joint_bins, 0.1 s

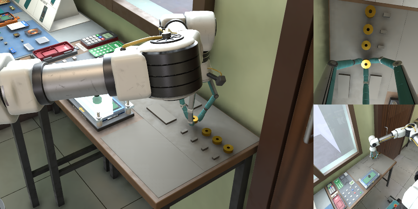R joints 110 36 -113 101 98 -74 -101, 632 -156 27, 0 0 -100, -96 30 0, 22, tips 0 -16 199, 15 9 199, -15 9 199. Torso joints 264. Base. Camera 42 -926 782, 42 69 -59, 86 -51 1

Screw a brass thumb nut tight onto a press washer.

131 125 131 139 129 127 113 10 128 128 128 128 128 128 128 128 128 128 128 128 128
